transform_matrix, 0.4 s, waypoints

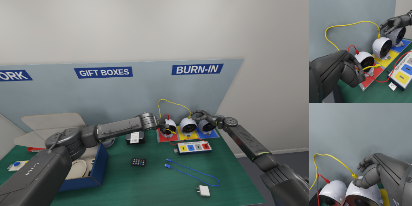R 601 -308 953, 15 93 -35, 99 -14 5, 28, tips 13 19 104, 20 60 106, 5 60 106, -9 34 55, -18 33 50. L 512 -101 953, -11 -36 -93, -96 27 0, 0, tips 14 -33 91, 16 -44 92, 6 -38 54, -9 -35 48, -18 -34 44. Base. Camera 140 -8 1460, 78 -6 -63, -8 -100 0
right matrix: 0.004 0.989 0.150 0.601 0.352 -0.142 0.925 -0.308 0.936 0.049 -0.348 0.953; gripper: 0.028; thumb: 0.013 0.019 0.104; index: 0.020 0.060 0.106; middle: 0.005 0.060 0.106; ring: -0.009 0.034 0.055; little: -0.018 0.033 0.050
left matrix: -0.251 -0.962 -0.106 0.512 -0.892 0.273 -0.361 -0.101 0.376 0.003 -0.927 0.953; gripper: 0.000; thumb: 0.014 -0.033 0.091; index: 0.016 -0.044 0.092; middle: 0.006 -0.038 0.054; ring: -0.009 -0.035 0.048; little: -0.018 -0.034 0.044
base: 0.000 0.000 0.000

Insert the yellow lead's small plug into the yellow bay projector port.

right matrix: -0.007 0.989 0.146 0.587 0.397 -0.132 0.908 -0.336 0.918 0.064 -0.392 1.029; thumb: 0.013 0.019 0.105; middle: 0.005 0.061 0.106
left matrix: -0.213 -0.973 -0.088 0.499 -0.903 0.230 -0.363 -0.107 0.374 0.002 -0.928 0.956; thumb: 0.015 -0.038 0.089; index: 0.017 -0.040 0.090; little: -0.018 -0.034 0.045
